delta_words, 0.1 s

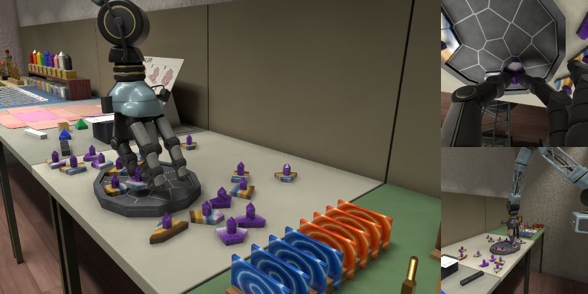R -167 245 668, 3 100 -3, 79 -4 -61, 10, tips 0 -17 175, 30 95 177, 0 16 177, -30 95 177. Base. Camera 1171, 0 29 96, 100 -1 0

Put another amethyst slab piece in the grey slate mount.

R left 1 down 5 away 2 tipaway 0 close 10t500514494i500500500m500480492r500500500 B500500500
